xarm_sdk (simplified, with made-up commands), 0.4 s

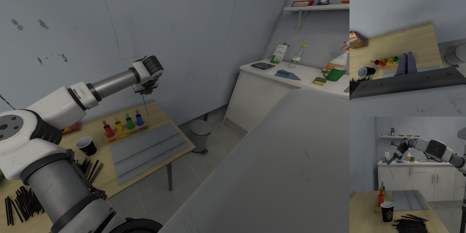R 767 -290 276, 69 -5 -72, -11 -99 -4, 3. Base. Camera 234 -56 572, 58 -50 -64, -66 -75 0
arm.set_servo_cartesian([767.5, -290.3, 275.8, -176.8, -43.9, -8.8])
arm.set_gripper_position(23)
base.move(0.0, 0.0, 0.0)

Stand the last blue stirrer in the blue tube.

arm.set_servo_cartesian([796.9, -265.2, 292.9, -178.8, -60.6, -4.9])
arm.set_gripper_position(0)
base.move(-0.1, 0.1, 0.0)
